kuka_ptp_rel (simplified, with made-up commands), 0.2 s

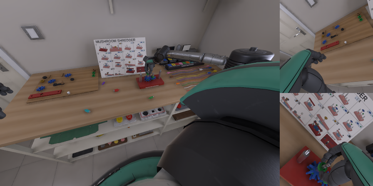R joints 63 81 -73 92 -114 45 -148, 517 -475 104, 0 1 -100, 98 -20 0, 19, tips 16 29 124, 24 65 126, 6 62 125, -10 43 56, -22 41 51. L joints 53 41 -30 118 44 -104 42, 486 189 279, 0 0 -100, -100 0 0, 96, tips 15 12 123, 21 -106 124, 4 -106 125, -13 -107 122, -28 -104 102. Torso joints 352. Base. Head -37 46. Camera 78 -49 529, 53 -42 -74, -60 -80 2

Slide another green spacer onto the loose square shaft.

R: PTP_REL {A1 -0.67, A2 -0.34, A3 -0.34, A4 -0.32, A5 -0.56, A6 -0.80, A7 0.17}
R: GRIP(4.3)
R: SET_thumb({thumb_x -1.1, thumb_y 0.1, thumb_z 0.0})
